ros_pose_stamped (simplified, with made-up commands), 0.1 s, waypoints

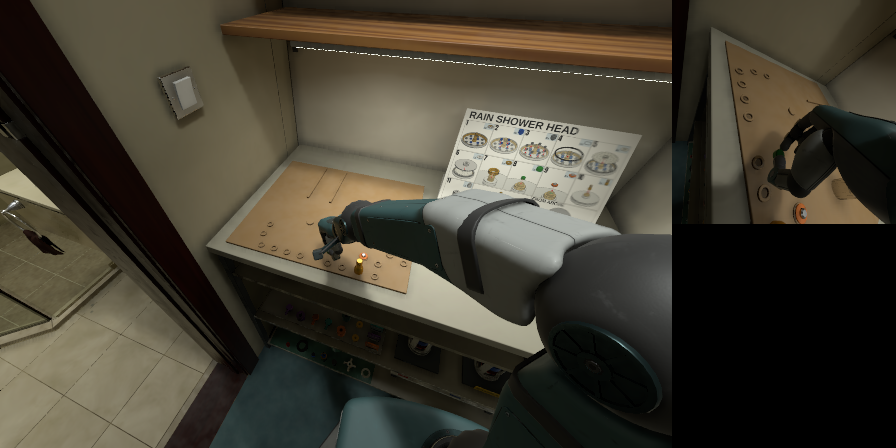R 432 312 43, 0 0 -100, 79 62 0, 4, tips 18 31 107, 19 56 109, 6 44 66. Base. Camera 18 193 581, 68 17 -72, 24 -97 0
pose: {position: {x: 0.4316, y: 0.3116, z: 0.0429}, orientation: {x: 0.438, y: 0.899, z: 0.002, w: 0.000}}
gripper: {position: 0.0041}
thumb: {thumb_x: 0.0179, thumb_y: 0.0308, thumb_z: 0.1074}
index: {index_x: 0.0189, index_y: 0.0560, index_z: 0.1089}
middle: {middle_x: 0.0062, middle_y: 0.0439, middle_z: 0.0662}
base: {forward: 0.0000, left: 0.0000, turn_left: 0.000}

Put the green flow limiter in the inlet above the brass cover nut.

pose: {position: {x: 0.4523, y: 0.2393, z: 0.0637}, orientation: {x: 0.503, y: 0.865, z: -0.001, w: 0.003}}
gripper: {position: 0.0000}
thumb: {thumb_x: 0.0179, thumb_y: 0.0329, thumb_z: 0.1056}
index: {index_x: 0.0192, index_y: 0.0514, index_z: 0.1063}
middle: {middle_x: 0.0061, middle_y: 0.0439, middle_z: 0.0661}
